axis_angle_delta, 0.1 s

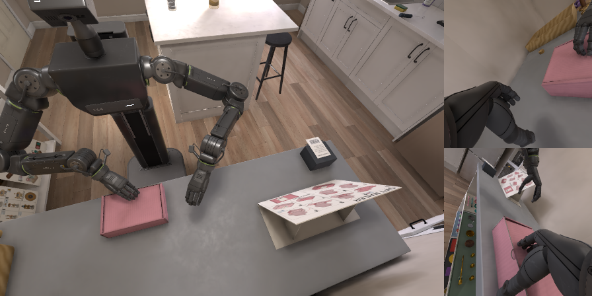R 389 -21 891, 12 13 -98, 64 75 18, 81, tips 13 -8 104, 18 85 106, 3 87 105, -11 86 102, -23 84 88. L 500 233 963, 17 -13 -98, -76 61 -21, 59, tips 13 -4 104, 18 -76 105, 3 -75 105, -10 -76 102, -23 -75 92. Base. Camera 771 217 1689, -51 20 -84, 27 96 7

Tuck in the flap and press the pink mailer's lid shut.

right position: 0.0 0.0 0.6; rotation: -0.63 0.74 0.24 0.3; gripper: 7.9; thumb: -0.1 0.1 0.0; index: 0.0 0.3 -0.2; middle: 0.1 -0.4 0.1; ring: 0.0 0.0 0.0; little: 0.0 0.2 -0.1
left position: 0.0 0.8 0.0; rotation: -0.16 -0.85 0.50 2.0; gripper: 5.3; thumb: 0.0 -0.6 0.0; index: 0.0 0.6 0.0; middle: 0.0 0.6 0.0; ring: 0.0 0.6 0.0; little: 0.0 0.5 0.0
base: 0.0 0.0 0.0
